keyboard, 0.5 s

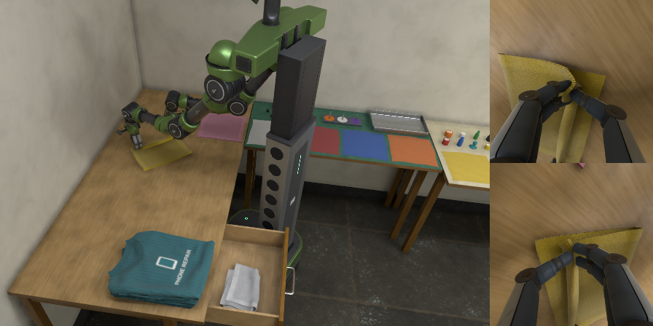R -326 1315 1748, 15 97 -21, 56 -26 -78, 0, tips 0 -6 141, 12 11 146, -12 12 146. L -513 1317 1629, 16 96 -22, -56 27 78, 0, tips 0 5 142, 12 -7 145, -12 -5 144. Base. Camera 2113, 3 65 76, 100 -5 0

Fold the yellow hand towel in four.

R> f3 L> f3 index 0 1 0
